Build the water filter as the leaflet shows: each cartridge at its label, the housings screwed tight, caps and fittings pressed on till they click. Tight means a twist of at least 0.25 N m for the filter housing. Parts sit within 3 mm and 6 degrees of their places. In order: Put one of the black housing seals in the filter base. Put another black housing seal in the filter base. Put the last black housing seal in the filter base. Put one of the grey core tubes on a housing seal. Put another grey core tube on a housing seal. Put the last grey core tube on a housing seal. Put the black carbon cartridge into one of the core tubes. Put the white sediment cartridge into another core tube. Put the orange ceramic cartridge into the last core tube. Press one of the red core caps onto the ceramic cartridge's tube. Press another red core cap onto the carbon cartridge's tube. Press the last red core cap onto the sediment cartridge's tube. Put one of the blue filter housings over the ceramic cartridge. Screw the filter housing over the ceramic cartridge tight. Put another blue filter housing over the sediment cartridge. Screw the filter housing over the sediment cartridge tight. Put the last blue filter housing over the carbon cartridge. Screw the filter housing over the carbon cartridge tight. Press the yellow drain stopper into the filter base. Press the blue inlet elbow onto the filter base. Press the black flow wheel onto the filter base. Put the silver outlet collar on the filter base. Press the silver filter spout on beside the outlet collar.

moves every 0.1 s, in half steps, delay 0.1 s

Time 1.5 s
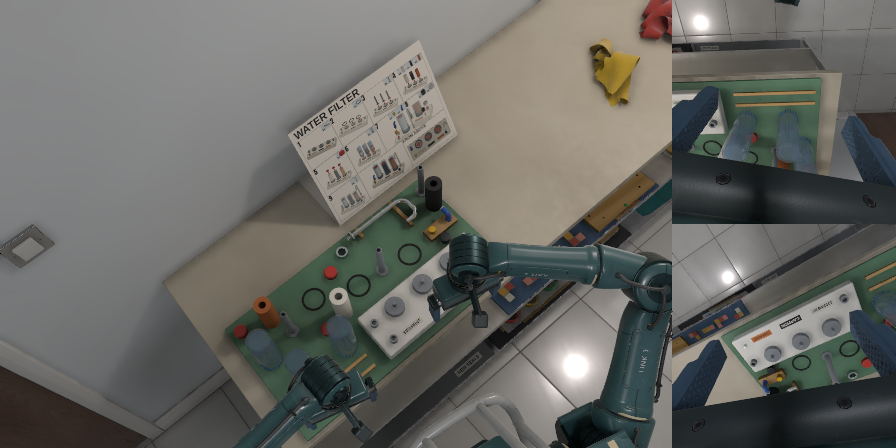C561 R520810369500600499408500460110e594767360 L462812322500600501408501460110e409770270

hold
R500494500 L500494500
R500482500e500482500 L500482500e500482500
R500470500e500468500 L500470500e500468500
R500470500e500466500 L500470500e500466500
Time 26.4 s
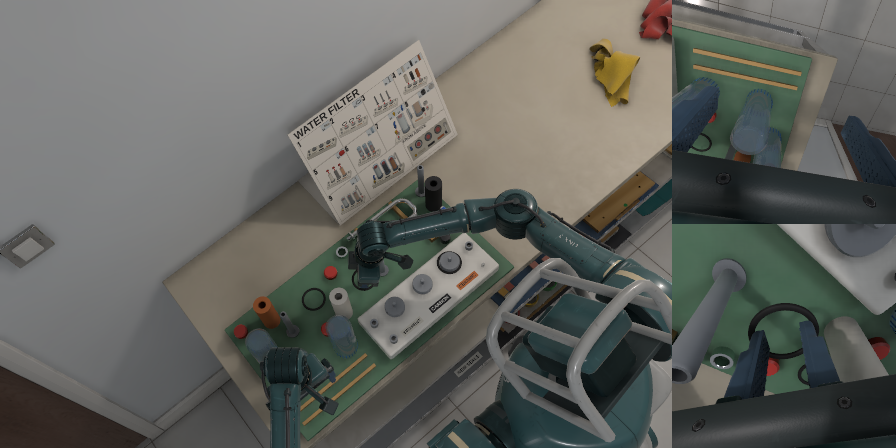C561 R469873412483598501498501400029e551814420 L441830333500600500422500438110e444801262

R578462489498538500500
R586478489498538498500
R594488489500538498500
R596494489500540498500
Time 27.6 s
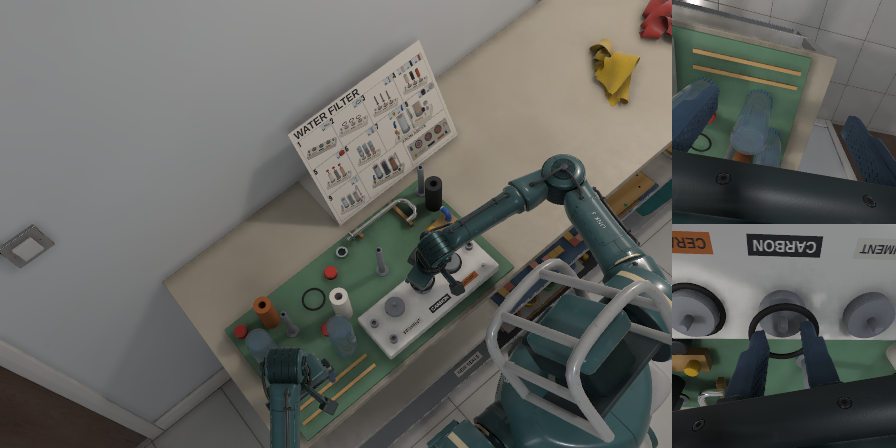C561 R502871409486598511441501420029e577810436 L441830333500600500422500438110e444801262

hold
hold
hold
R500510502
R500522502
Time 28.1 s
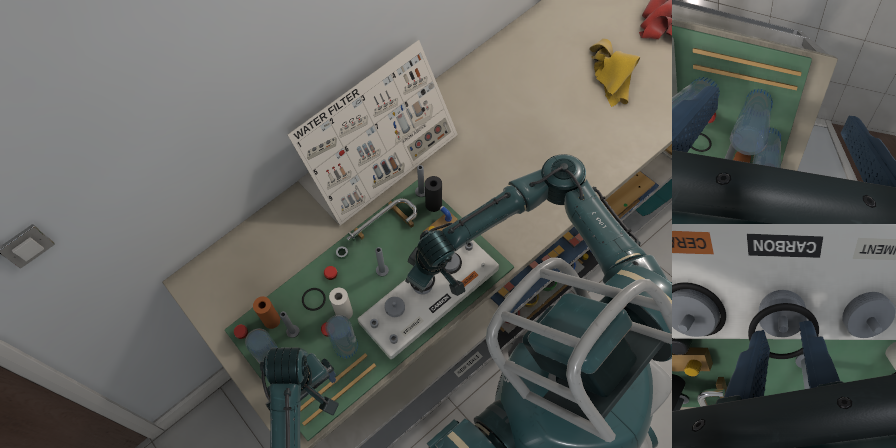C561 R502871409486598511441501420029e577810436 L441830333500600500422500438110e444801262

R500528502500500502500
R500526500
R500516500
hold
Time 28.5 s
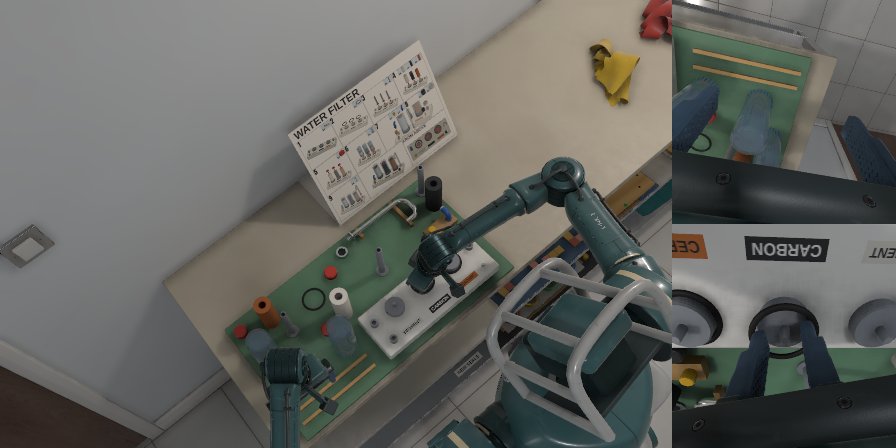C561 R502876410486598511441500420029e577813436 L441830333500600500422500438110e444801262

hold
hold
R500500498
hold
R500500498
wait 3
R502500498
hold
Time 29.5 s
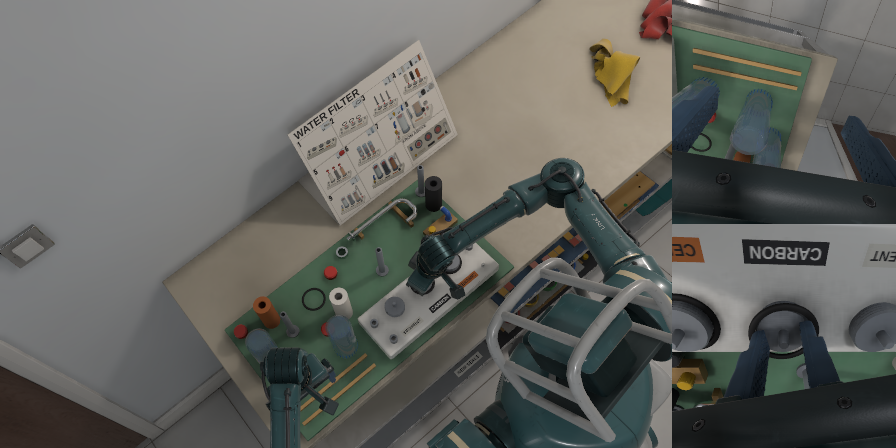C561 R502877409486598511441500420029e577813436 L441830333500600500422500438110e444801262

R502500500
hold
hold
hold
R500500500500500500490
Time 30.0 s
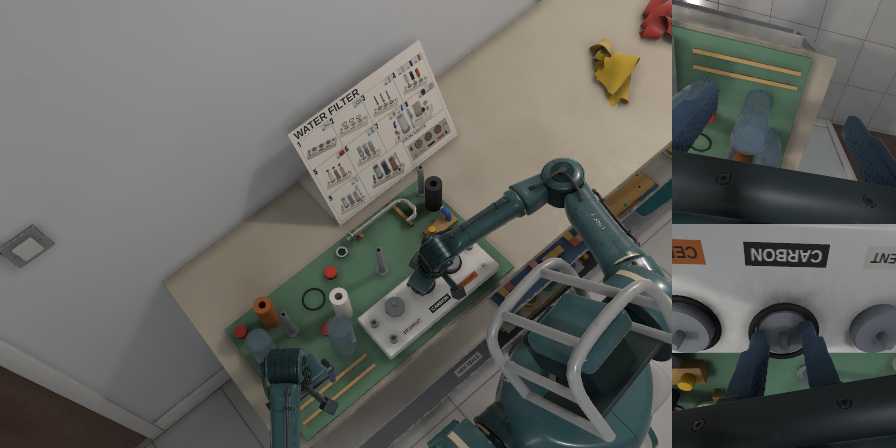C561 R503877409486598511441500420029e577813436 L441830333500600500422500438110e444801262

R500500500500500500490
R500500500500500500492
hold
hold
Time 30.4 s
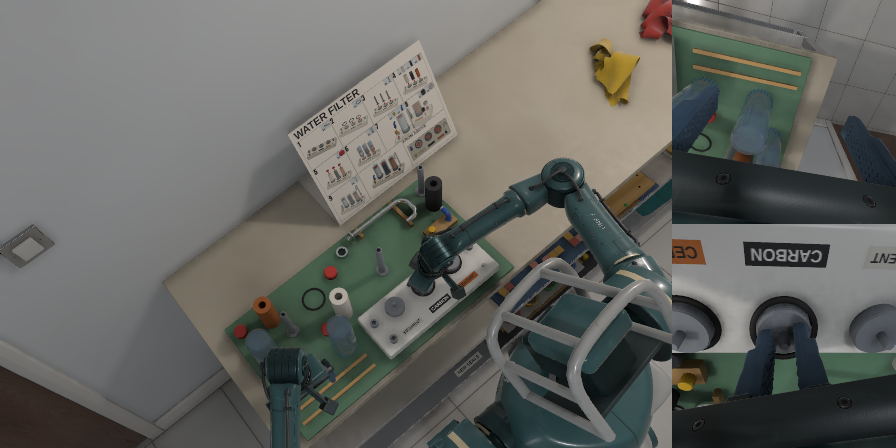C561 R503877409486598511441500420015e577813436 L441830333500600500422500438110e444801262

hold
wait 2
R500500500498500494538
R500498500494500490500
R498494500488500486500
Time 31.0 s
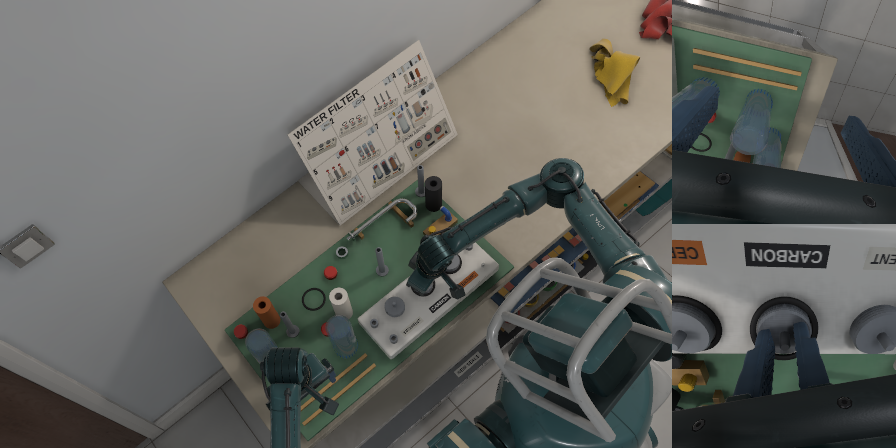C561 R503877409488599510441501420023e577813436 L441830333500600500422500438110e444801262

R498492500486500484500
R498494500488500484500
R498498500490500488500
R500506502
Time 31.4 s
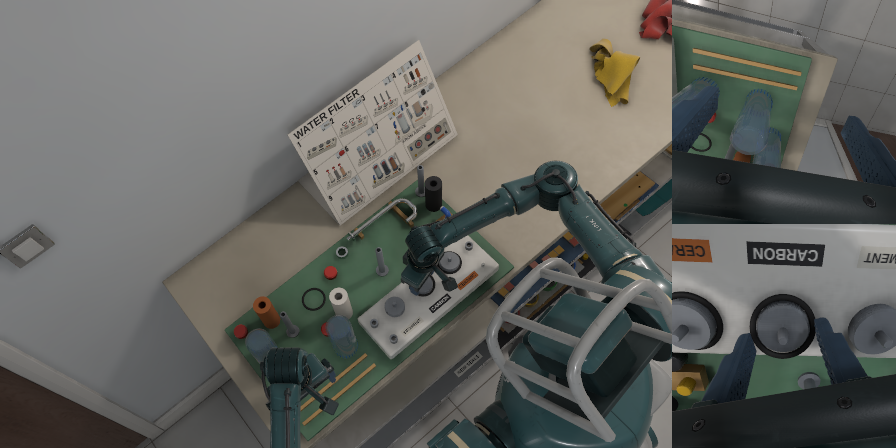C561 R502876409499600502441501419053e573813435 L441830333500600500422500438110e444801262

R500516502
R500522500e496506498
R500522500e500502500
R500514500
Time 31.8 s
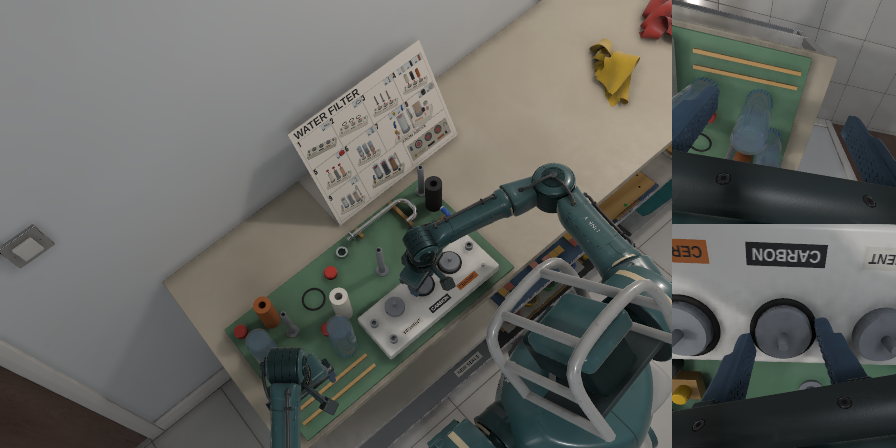C561 R502879409501600500441500419053e572814434 L441830333500600500422500438110e444801262

hold
hold
hold
R500476500 L500510526500492500460
R506452502 L497522554500482500460
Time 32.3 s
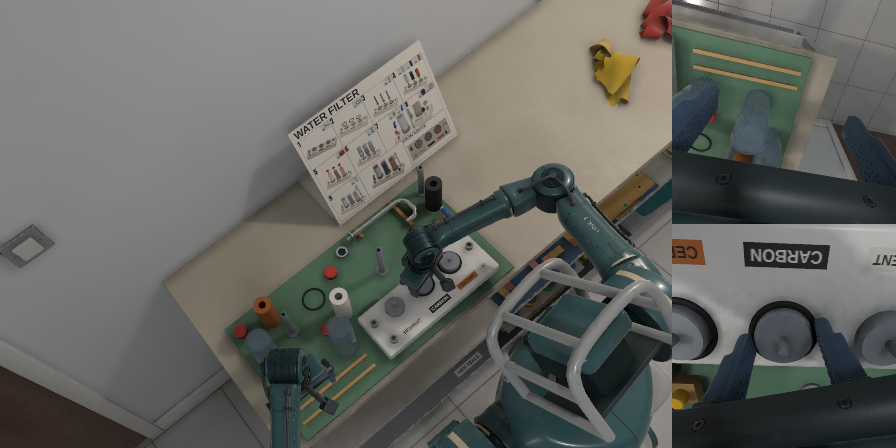C561 R502880409500600500441500419053e572814434 L441830333500600500422500438110e444801262

R534442516500504500500 L497534582500472500460
R566448529500506498500 L495540598500466500460
R588452537500508498500 L497544608500464502460
R592454539500508500500 L495544612502462502460
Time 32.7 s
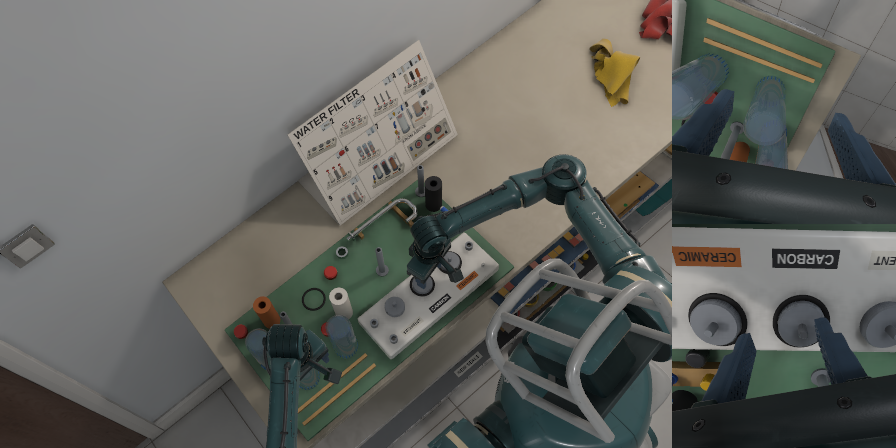C561 R509870412501600500439500421053e579810437 L441836348501600500434500425081e440801275

R592456539500510500500 L495546610502462502460
R592454541500510500500e600474511 L495546610502462502460
R594456541500508498500e602476505 L495544608502462502462
R594456541500508498500e598478497 L495544606502460500500
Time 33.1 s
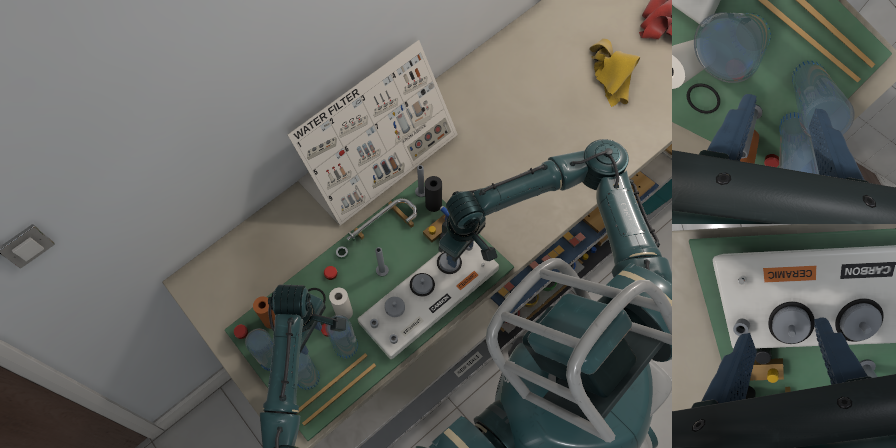C561 R528860421500600500434500425053e599805442 L439846370500600500456500410045e438802296

R594458539498508498500 L495544592502460500500
R594458539498508498500 L493548580502460502500
R592454541500508498500 L489554574502464502500
R592456541500508500500 L487570572502468502500
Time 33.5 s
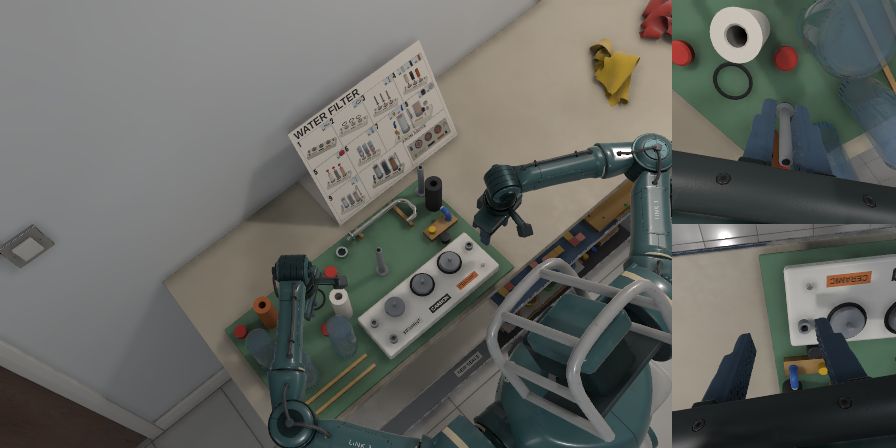C561 R547851429501600500430500429053e621802440 L438855390500600500484500401016e441805315

R592456541500510500500 L483586566502470502500e529532568
R592456539500510498500 L481592558502470502500
R592458537500508498500 L481582542502474502500
R588460539500508498500 L486566526502480502500
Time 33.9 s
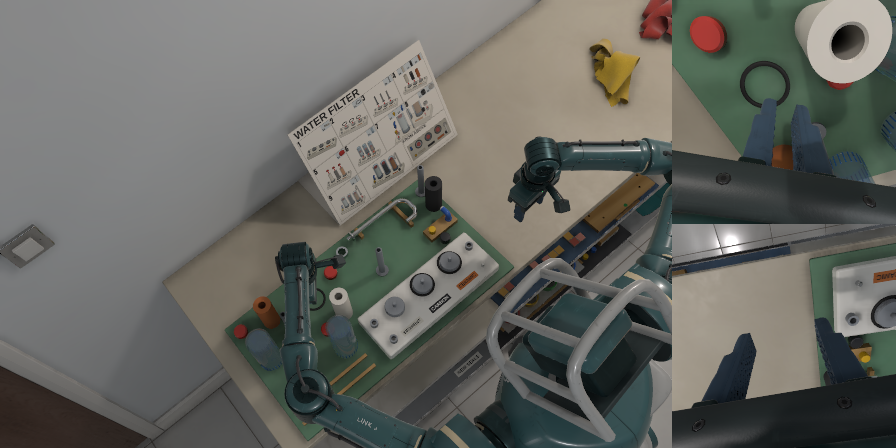C561 R566842438501600500425501434053e639801434 L435871404500600500506500400016e447812330

R574466533500506498500 L490536512502488502500
R554474523500504500500
R528486512
R510496504500502498500 L500500500500500500500
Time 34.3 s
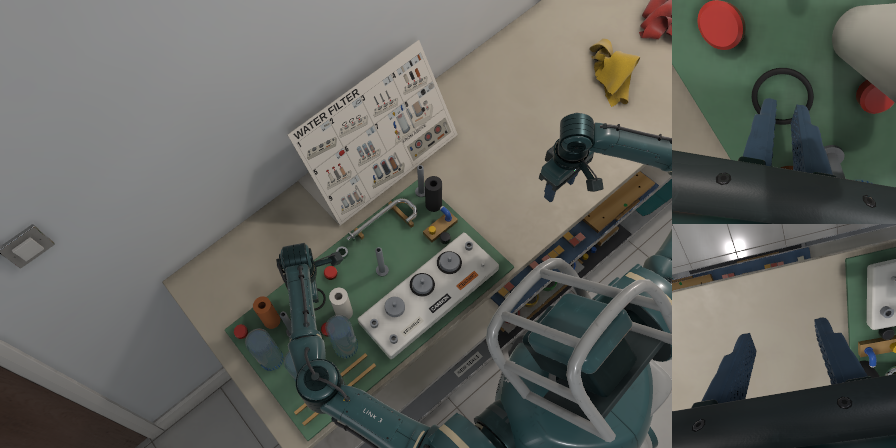C561 R581835444501600500422501437053e650802427 L433880407499600501516501401016e450817334

hold
hold
L500514500
L500530500500500498500
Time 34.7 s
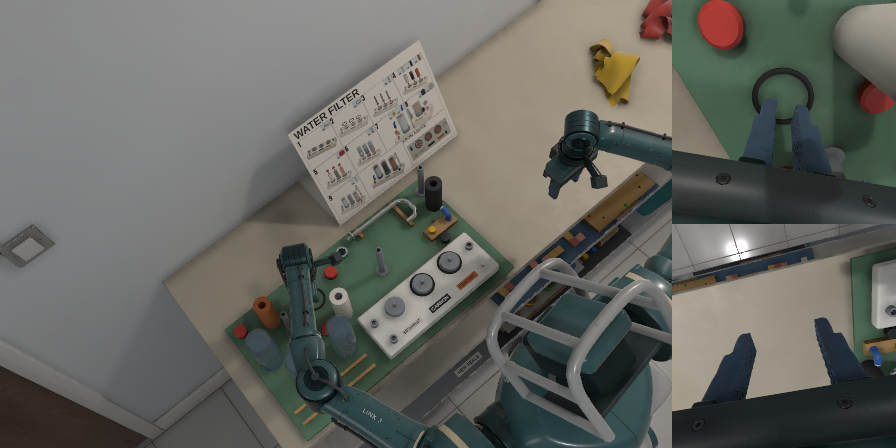C561 R582834445502600500422501438053e651802427 L433880407499600501516501401016e450817334

L500538502
L500534502
L500520502
hold
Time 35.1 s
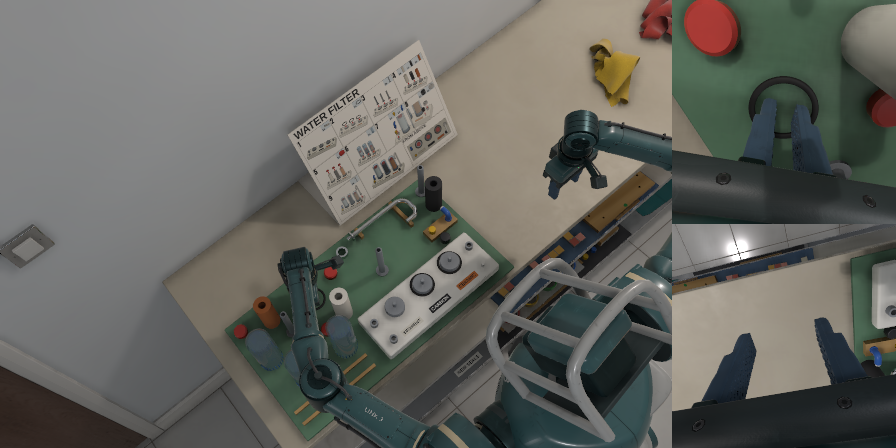C561 R582834445502600500422501438053e650802427 L433887408500600501516501401016e452820335

hold
hold
L498504500498500500515
hold
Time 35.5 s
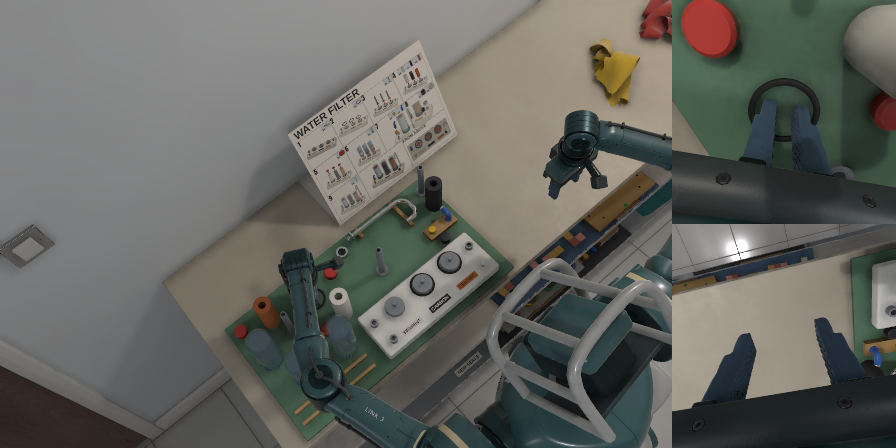C561 R582834445502600500422501438053e650802427 L433887408500600501516501401017e452820336

L498504502500500500500
L500504500
hold
hold
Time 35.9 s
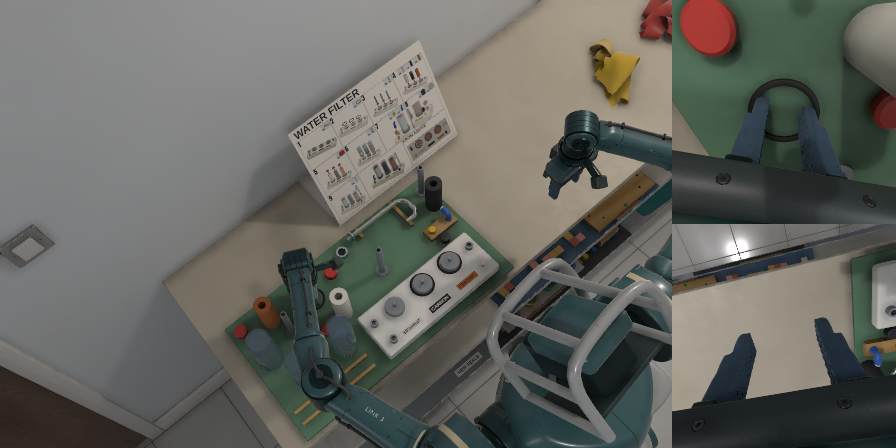C561 R582834445502600500422501438053e650802427 L433887408500600500516500401028e452820336

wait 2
L500490500500502500500
L500466502500506500500
L498432502500516500500
R500498500 L500404500500526500500e488448494
